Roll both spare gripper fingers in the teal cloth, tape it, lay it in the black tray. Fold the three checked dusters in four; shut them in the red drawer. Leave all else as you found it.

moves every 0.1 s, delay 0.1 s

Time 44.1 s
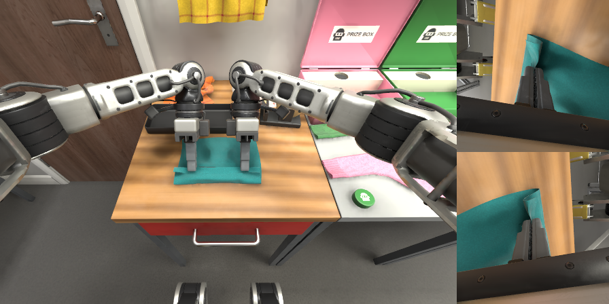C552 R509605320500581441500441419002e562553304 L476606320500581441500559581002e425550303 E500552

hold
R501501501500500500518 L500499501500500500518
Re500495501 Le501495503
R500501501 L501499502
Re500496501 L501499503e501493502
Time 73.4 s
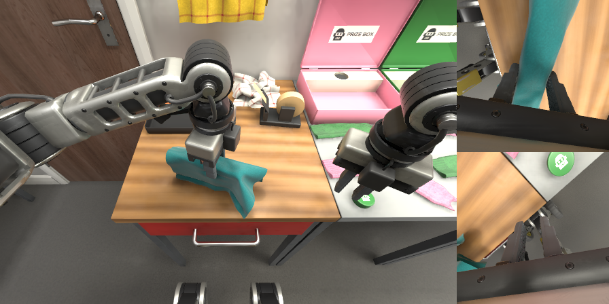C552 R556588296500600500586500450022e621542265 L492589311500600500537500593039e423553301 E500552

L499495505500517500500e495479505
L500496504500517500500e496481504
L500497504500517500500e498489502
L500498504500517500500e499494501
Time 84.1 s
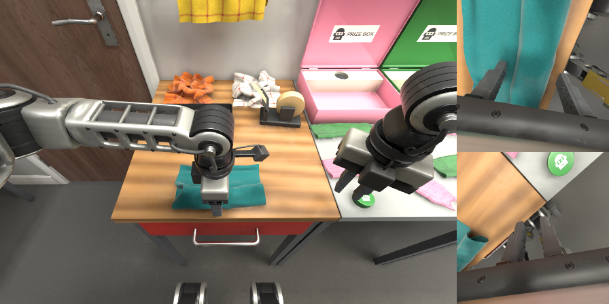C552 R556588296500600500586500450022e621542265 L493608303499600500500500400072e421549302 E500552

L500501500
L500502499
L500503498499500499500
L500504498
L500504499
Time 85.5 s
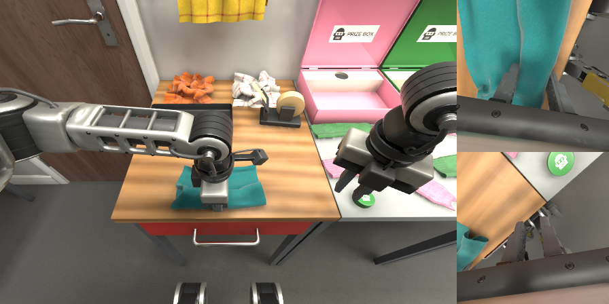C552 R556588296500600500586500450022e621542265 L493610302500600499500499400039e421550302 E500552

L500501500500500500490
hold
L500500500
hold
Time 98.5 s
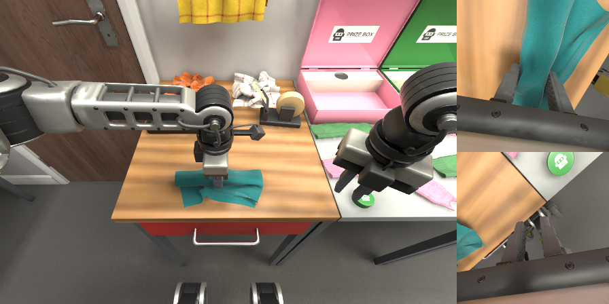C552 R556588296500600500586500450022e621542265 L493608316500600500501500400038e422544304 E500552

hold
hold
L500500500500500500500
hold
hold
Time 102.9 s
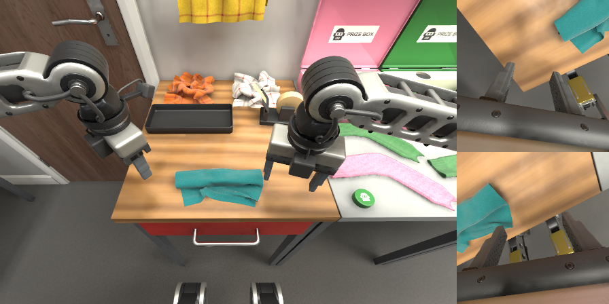C552 R528591303501600499596499473080e599548290 L451589311500600500576500435052e386534281 E500552

R464505509501491501500 L492496498500486500500
R467507508500492501500 L493496498500486500500
R469508508500493500500 L493497497500486500500
R471508508500493500500 L493498497500486500500
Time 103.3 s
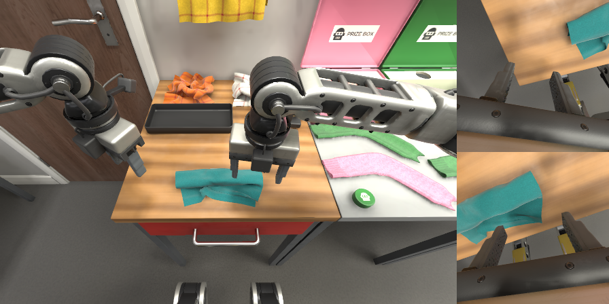C552 R512593307500600500599500486080e585547299 L447587310500600500588500453052e383533278 E500552

R472508508500493501500 L493498497500486500500
R472508507500494501500 L493497497500486500500e495496493
R473509507501494500500 L493497497500486500500e495495493
R476510506501494500500 L493498498500486500500
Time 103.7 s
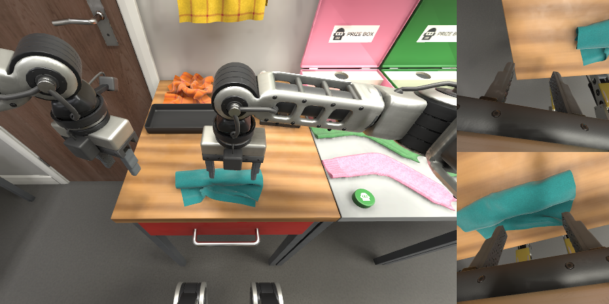C552 R500597310500600499600500496080e573549303 L444586308500600500596500473052e381532275 E500552

R484510504500496500500 L495499498500487500500
R490511503 L496499498500488500500
R494512502 L497499499500488500500
R497512501 L497500499500489500500
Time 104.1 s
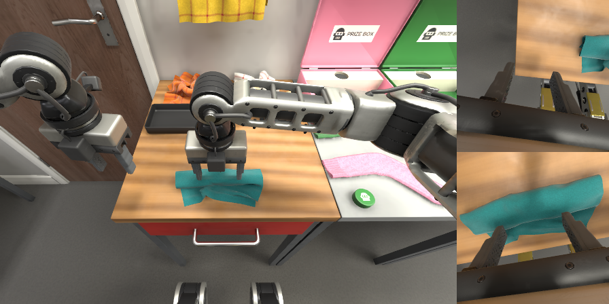C552 R493601312501600500600499501080e565551304 L442586308500600500600500492052e379531272 E500552

R499507501 L498500499500493500500
hold
R500500500
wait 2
R500501500
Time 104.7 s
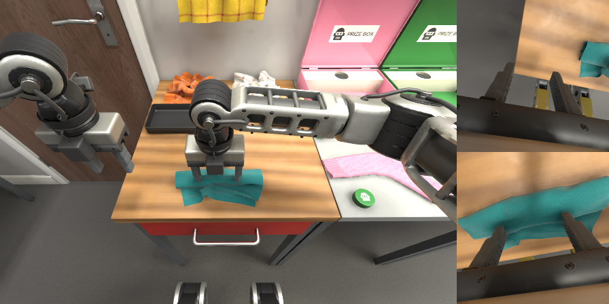C552 R493604312501600500600499500080e564552304 L441586307500600500600500501052e379531271 E500552

R500502500
R500503501
R500503501
R500503500
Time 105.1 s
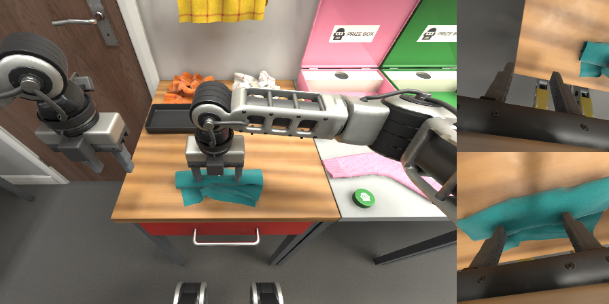C552 R493605313501600500600499500080e564552304 L441586307500600500600500500052e379531271 E500552

R500503500500500501500
R500503500
R501503500
R500503500
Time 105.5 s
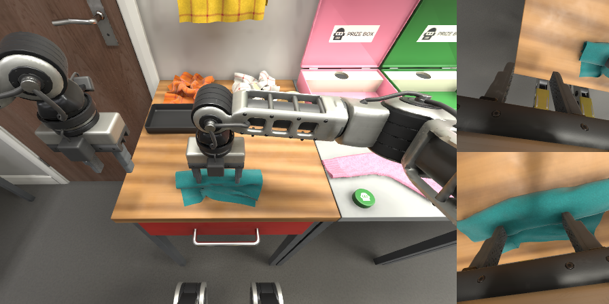C552 R493606313500600500600500500080e564553304 L441586307500600500600500500052e379531271 E500552

R500503500
R500504500
R500500500
hold
hold
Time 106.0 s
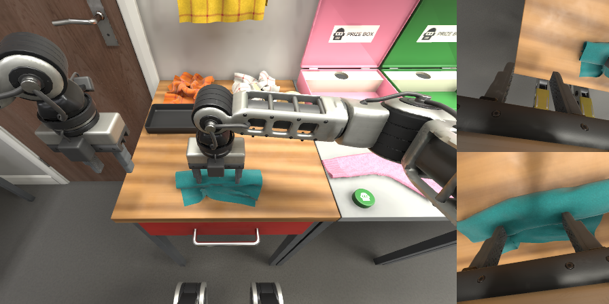C552 R493606313500600500600500500080e565553303 L441586307500600500600500500052e379531271 E500552

hold
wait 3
R500501502
R500501504
R500501506
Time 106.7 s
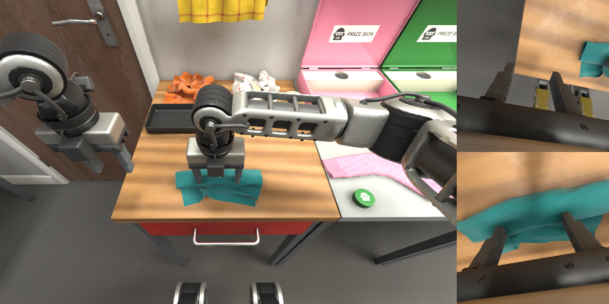C552 R493606313500600500600500500080e564553304 L441586307500600500600500500052e379531271 E500552

R500501506
R501501506
R501501506
R500501507
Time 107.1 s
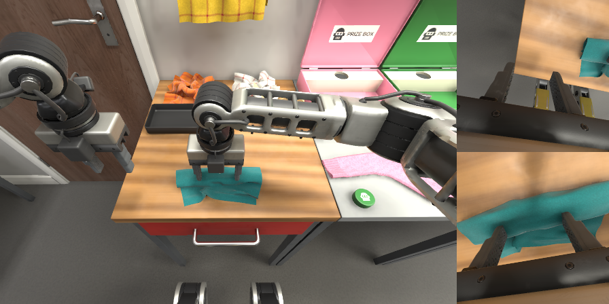C552 R493606315500600500600500500080e564553304 L441586307500600500600500500052e379531271 E500552

R500501507
R500501507
R500501506
R500501506
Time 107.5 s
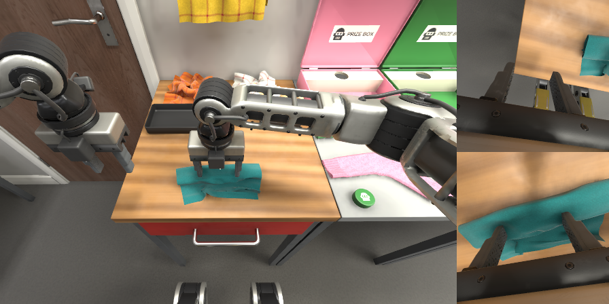C552 R493607318500600500600500500080e564552304 L441586307500600500600500500052e379531271 E500552

R500501506
R500501507
R500501507
R500501506
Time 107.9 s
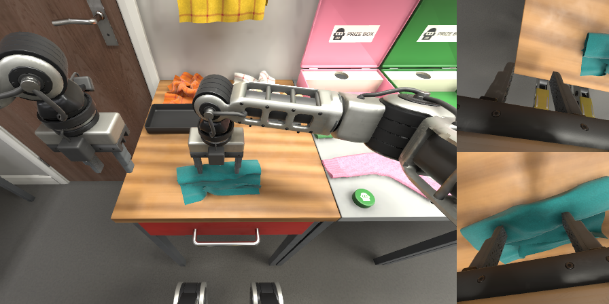C552 R493607320500600500600500500080e563552304 L441586307500600500600500500052e379531271 E500552

R500501506
R500501507
R500501507
R500501506
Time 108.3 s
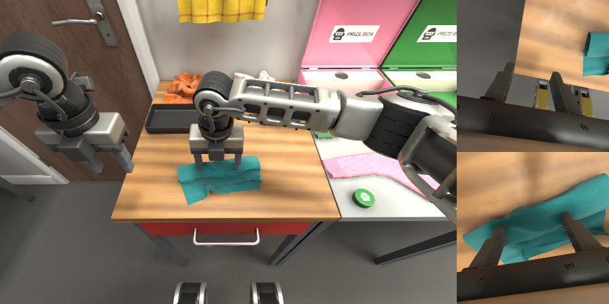C552 R493607323500600500600500500080e563552304 L441586307500600500600500500052e379531271 E500552

R500501506
R500501507
R500501507
R500501505501500500500
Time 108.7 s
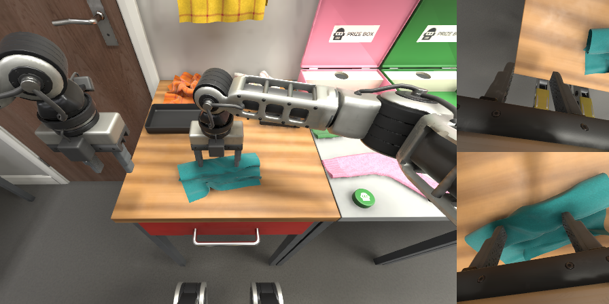C552 R493607325500600500600500500080e562551305 L441586307500600500600500500052e379531271 E500552

hold
hold
R501495500500502500490
R502490500500504500490
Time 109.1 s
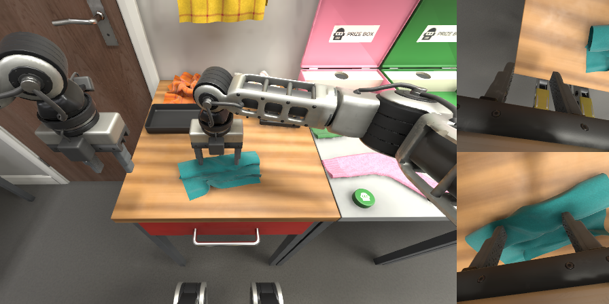C552 R493607326500600500600500500080e562551305 L441586307500600500600500500052e379531271 E500552

R502488500500506500460
R503489499500507500460
R504492498500511500473
R506495497500515500500
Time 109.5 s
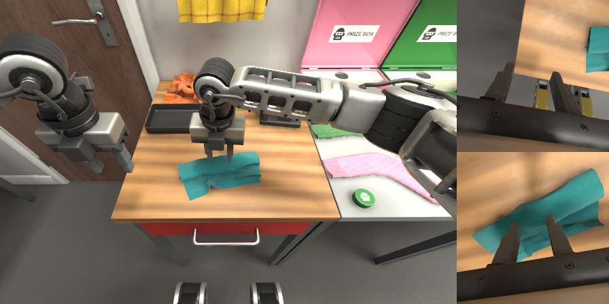C552 R494602326500600500600500492030e563549305 L441586307500600500600500500052e379531271 E500552

R508497496500517500500
R508499496500518500500
R508499496500518500500
R508499496500518500500
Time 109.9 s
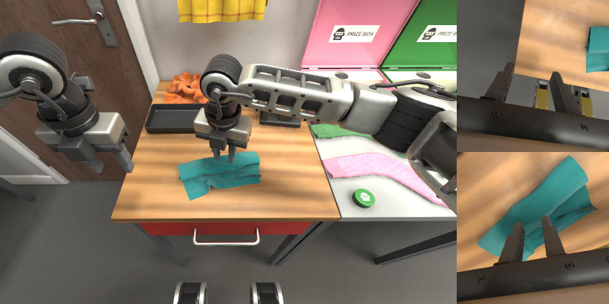C552 R497601325500600501595500468026e566550304 L441586307500600500600500500052e379531271 E500552

R509499496499518500500
R509499496499518500500
R509499496500518500500
R509499496500518500500
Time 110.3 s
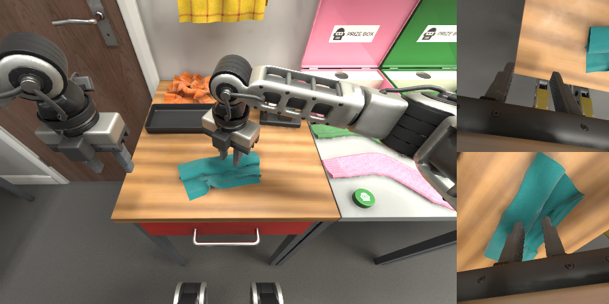C552 R500600323500600500582500443026e570551303 L441586307500600500600500500052e379531271 E500552

R508499496500517500500
R508499496500517500500
R509499495500518500500
R509499495500518500500
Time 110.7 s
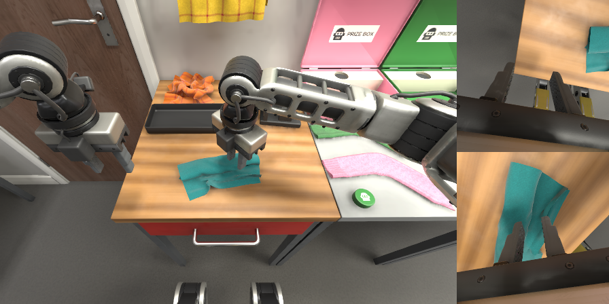C552 R504600321500600500565500424026e573553302 L441586307500600500600500500052e379531271 E500552

R508499496500518500500
R508499496500518500500
R508500496500518500500
R508501496499517500500
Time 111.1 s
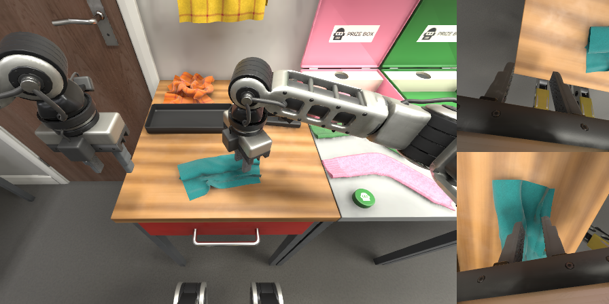C552 R508599319500600501541501409026e577554300 L441586307500600500600500500052e379531271 E500552

R506504496499516500500
R505508496500515500500
R504510496500514500500
R504510497500512500500
